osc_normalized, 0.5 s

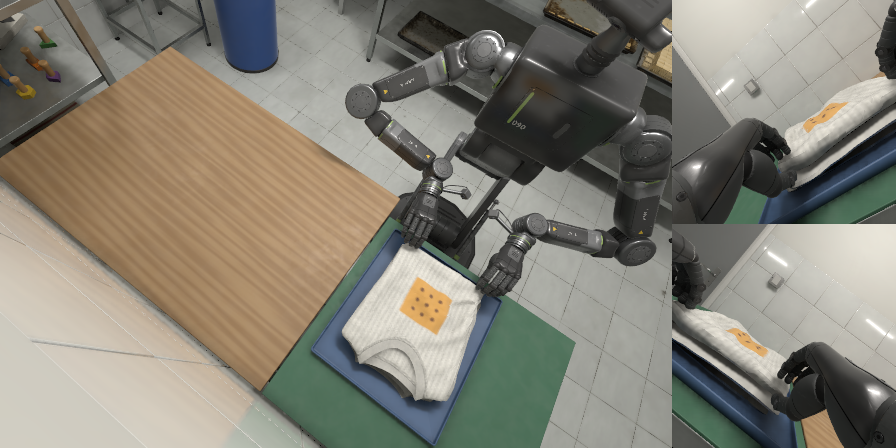R 421 -100 69, 70 13 -71, 69 13 71, 23, tips 15 28 125, 21 66 125, 4 66 125, -13 66 122, -28 69 109. L 427 116 67, 70 -7 -71, -70 7 -71, 23, tips 15 -28 124, 21 -66 125, 4 -66 125, -13 -66 122, -27 -68 109. Base. Camera 901 -188 945, -40 -14 -91, -54 84 11

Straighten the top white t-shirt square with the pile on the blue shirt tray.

[-0.118, -0.019, 0.143, -0.018, 0.120, -0.014, 0.52, 0.000, 0.000, 0.000, 0.000, 0.000, 0.000, 0.000, 0.000, 0.000, 0.000, 0.000, 0.000, 0.000, 0.000, 0.000, -0.116, 0.020, 0.133, 0.026, 0.123, -0.005, 0.51, 0.000, 0.000, 0.000, 0.000, 0.000, 0.000, 0.000, 0.000, 0.000, 0.000, 0.000, 0.000, 0.000, 0.000, 0.000, 0.000, 0.000, 0.000]
